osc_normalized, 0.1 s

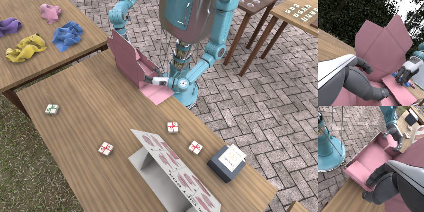R 441 -115 878, -1 -41 -91, 4 91 -41, 22, tips 15 29 124, 21 64 125, 4 67 127. L 427 111 853, -6 -99 -14, -99 8 -11, 64, tips 29 -10 125, 22 -88 126, 10 -89 125. Base. Camera 920 717 1669, -39 -39 -83, -75 65 4

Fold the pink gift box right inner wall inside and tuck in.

[-0.001, 0.004, 0.038, 0.000, 0.000, 0.000, 0.47, 0.000, 0.000, 0.000, 0.000, 0.000, 0.000, 0.000, 0.000, 0.000, 0.000, 0.000, 0.000, 0.000, 0.000, 0.000, -0.40, 0.000, 0.000, 0.000, 0.000, 0.000, 0.000, 0.000, 0.000, 0.000, 0.000, 0.000, 0.000]
